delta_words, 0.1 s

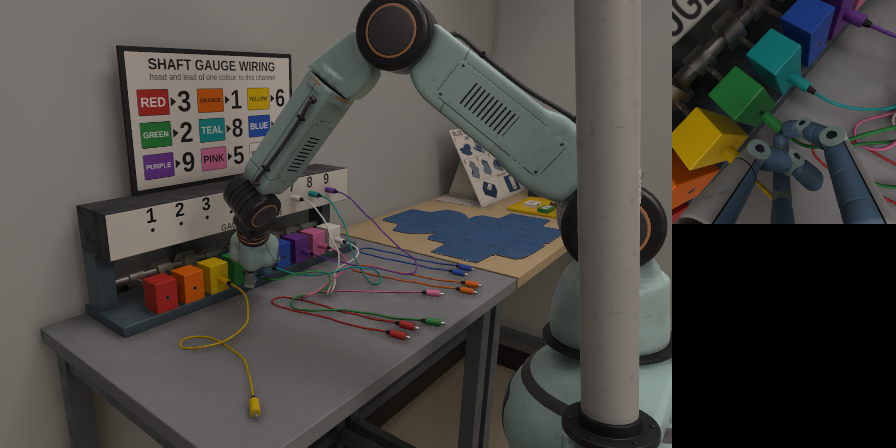R -165 391 996, -11 77 63, 81 43 -39, 14, tips 0 28 100, 9 1 143, -8 1 143. Base. Camera 1295, 0 27 96, 100 -1 0

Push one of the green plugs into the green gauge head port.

R left 1 away 1 tipaway 0 close 14t500500500i487498493m514498493
